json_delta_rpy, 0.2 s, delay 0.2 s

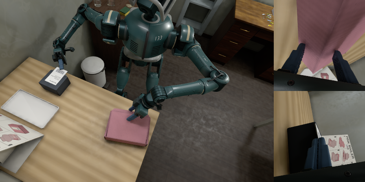R 259 -489 877, 90 45 1, -1 0 100, 0. L 498 -17 921, 23 -50 -83, 96 -3 28, 54. Base. Camera 770 -29 1632, -51 3 -86, -13 98 12

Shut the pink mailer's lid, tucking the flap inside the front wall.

{"left": {"grip": 0.47}}
